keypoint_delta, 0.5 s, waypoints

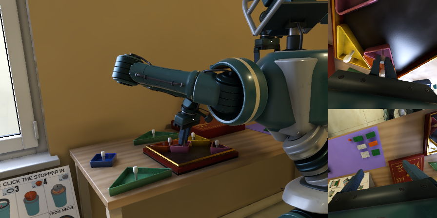R 463 84 1277, 0 100 0, -88 0 -48, 110. L 57 352 1085, -21 96 20, -70 0 -72, 14. Base. Camera 404, -1 20 98, 100 6 0

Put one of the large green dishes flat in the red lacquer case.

R500500500 L500490500458499457540499541 B499500500
